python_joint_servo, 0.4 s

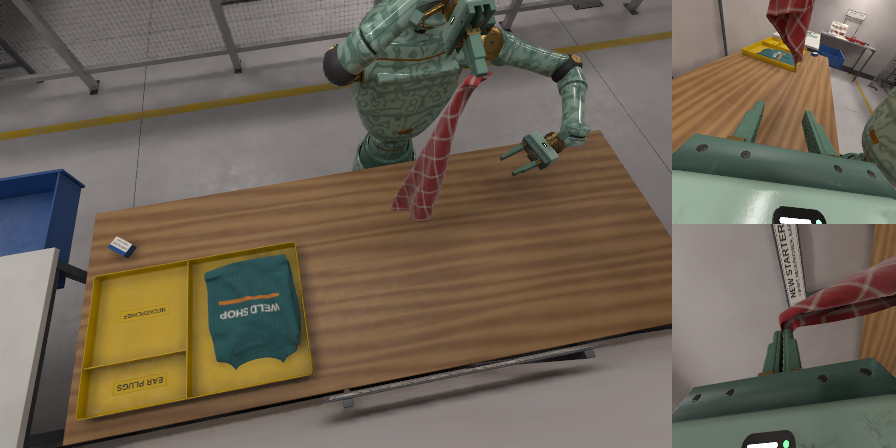R joints 138 13 -60 76 95 -123 4, 543 -78 706, 95 0 -30, -30 0 -95, 2. L joints 55 72 -49 105 164 -61 -60, 482 223 248, 19 -95 -25, -98 -20 0, 53. Torso joints 288. Base. Camera 991 -414 1137, -42 6 -91, 18 98 -3
right.servo_j([2.401, 0.226, -1.045, 1.330, 1.662, -2.155, 0.071])
right.gripper.move(0.002)
left.servo_j([0.965, 1.261, -0.859, 1.841, 2.868, -1.065, -1.045])
left.gripper.move(0.053)
torso.move(0.288)
base.move(0.000, 0.000, 0.000)

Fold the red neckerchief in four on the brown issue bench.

right.servo_j([2.397, 0.207, -1.090, 1.310, 1.644, -2.182, 0.136])
right.gripper.move(0.000)
left.servo_j([0.869, 1.227, -0.775, 1.918, 2.737, -0.885, -1.027])
left.gripper.move(0.063)
